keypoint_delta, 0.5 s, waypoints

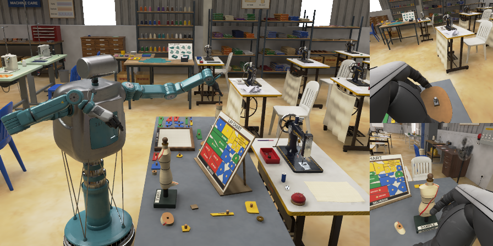R -314 518 1417, 37 82 45, 78 -1 -63, 41, tips 15 8 125, 15 85 126, 6 43 74. L 250 565 2263, 55 83 12, 19 1 -98, 47, tips 15 -5 124, 15 -89 125, 7 -45 63. Base. Camera 854, 0 33 94, 100 -1 0

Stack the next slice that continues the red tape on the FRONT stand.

R500500500t500500500i500500500m500500500 L500565500497500515503500486t501487500i500513500m500500500 B500500500
